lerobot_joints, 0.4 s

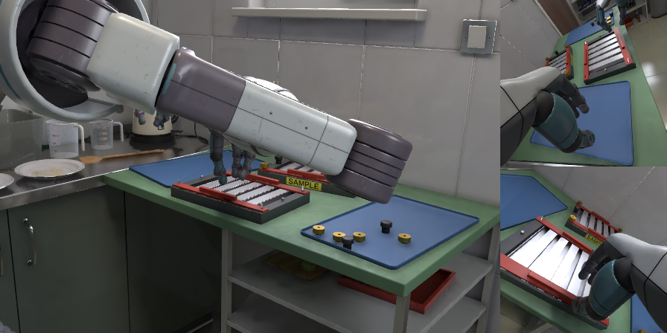R joints 89 41 -79 136 29 -94 80, 556 -22 100, 5 0 -100, 99 12 5, 35, tips 22 31 153, 30 86 155, 6 86 155. L joints 88 80 -63 105 112 -63 -49, 628 422 164, 0 0 -100, -41 91 0, 35, tips 21 -30 154, 30 -85 154, 5 -86 154. Torso joints 436. Base. Camera -315 -945 477, 69 67 -27, 71 -71 2
{"right_j1.pos": 88.6, "right_j2.pos": 40.6, "right_j3.pos": -79.3, "right_j4.pos": 136.3, "right_j5.pos": 29.1, "right_j6.pos": -94.2, "right_j7.pos": 79.9, "right_grip.pos": 29, "right_thumb_x.pos": 21.9, "right_thumb_y.pos": 30.6, "right_thumb_z.pos": 152.7, "right_index_x.pos": 29.9, "right_index_y.pos": 85.8, "right_index_z.pos": 154.8, "right_middle_x.pos": 5.9, "right_middle_y.pos": 86.0, "right_middle_z.pos": 154.6, "left_j1.pos": 88.2, "left_j2.pos": 80.3, "left_j3.pos": -63.3, "left_j4.pos": 104.6, "left_j5.pos": 112.1, "left_j6.pos": -62.6, "left_j7.pos": -49.2, "left_grip.pos": 29, "left_thumb_x.pos": 20.9, "left_thumb_y.pos": -30.1, "left_thumb_z.pos": 153.6, "left_index_x.pos": 30.3, "left_index_y.pos": -85.2, "left_index_z.pos": 154.5, "left_middle_x.pos": 5.5, "left_middle_y.pos": -85.9, "left_middle_z.pos": 154.5, "t1.pos": 435.8, "forward.pos": 0.0, "left.pos": 0.0, "turn_left.pos": 0.0}

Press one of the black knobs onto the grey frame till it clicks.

{"right_j1.pos": 87.7, "right_j2.pos": 55.7, "right_j3.pos": -76.7, "right_j4.pos": 138.8, "right_j5.pos": 32.9, "right_j6.pos": -84.8, "right_j7.pos": 75.9, "right_grip.pos": 30, "right_thumb_x.pos": 22.0, "right_thumb_y.pos": 30.2, "right_thumb_z.pos": 152.5, "right_index_x.pos": 29.7, "right_index_y.pos": 85.8, "right_index_z.pos": 155.0, "right_middle_x.pos": 5.9, "right_middle_y.pos": 86.0, "right_middle_z.pos": 154.5, "left_j1.pos": 88.2, "left_j2.pos": 80.3, "left_j3.pos": -63.2, "left_j4.pos": 104.6, "left_j5.pos": 112.0, "left_j6.pos": -62.7, "left_j7.pos": -49.2, "left_grip.pos": 29, "left_thumb_x.pos": 21.0, "left_thumb_y.pos": -30.1, "left_thumb_z.pos": 153.6, "left_index_x.pos": 30.3, "left_index_y.pos": -84.5, "left_index_z.pos": 154.9, "left_middle_x.pos": 5.5, "left_middle_y.pos": -85.3, "left_middle_z.pos": 154.4, "t1.pos": 435.2, "forward.pos": -0.1, "left.pos": 0.0, "turn_left.pos": 0.0}
